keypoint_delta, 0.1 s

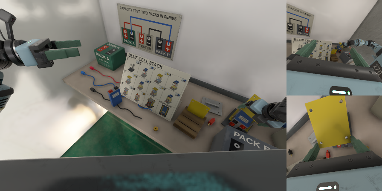R 517 496 306, 21 87 45, 62 24 -74, 98. L -208 180 352, 93 7 35, 36 -23 -90, 110. Base. Camera 635, 0 75 66, 100 0 0

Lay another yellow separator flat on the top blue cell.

R500493509503513484496499488 L500500500 B500500500
